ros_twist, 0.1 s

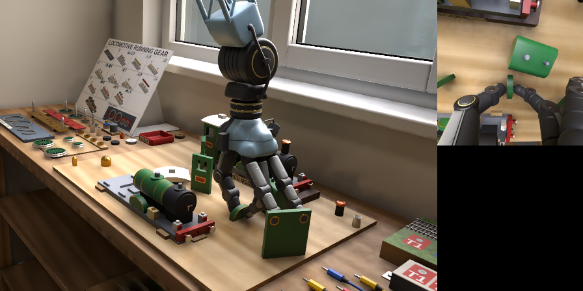R 683 -112 38, 2 -7 -100, 26 -96 7, 15, tips 0 -21 176, 30 119 162, 0 17 178, -30 119 162. Camera 260 -745 397, 47 83 -30, 88 -47 7

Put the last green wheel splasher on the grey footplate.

twist: {linear: {x: 0.000, y: 0.000, z: 0.000}, angular: {x: 0.00, y: 0.00, z: 0.00}}
gripper: {position: 0.006}
thumb: {thumb_x: 0.000, thumb_y: 0.019, thumb_z: 0.000}
index: {index_x: 0.000, index_y: 0.000, index_z: 0.000}
middle: {middle_x: 0.000, middle_y: -0.031, middle_z: 0.001}
ring: {ring_x: 0.000, ring_y: 0.000, ring_z: 0.000}
